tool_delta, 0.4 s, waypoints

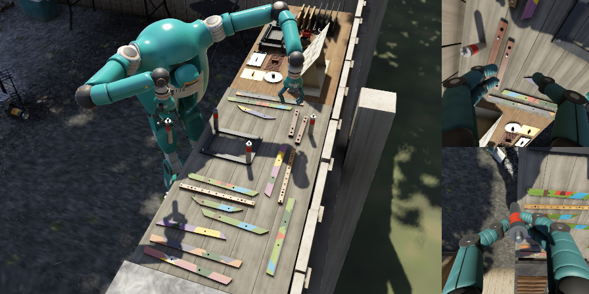R -250 1098 1306, 1 100 0, 97 -1 -25, 13, tips 0 -15 144, 12 14 146, -12 16 146. L 313 1206 1592, -1 100 0, -100 -1 -2, 54, tips 0 36 145, 12 -36 146, -12 -35 146. Base. Camera 2134, -2 69 73, 100 2 0

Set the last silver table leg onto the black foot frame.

R500500499500500500487t500527485i500477490m500472486 L506464511500500421501t500500500i500500500m500500500 B500500500
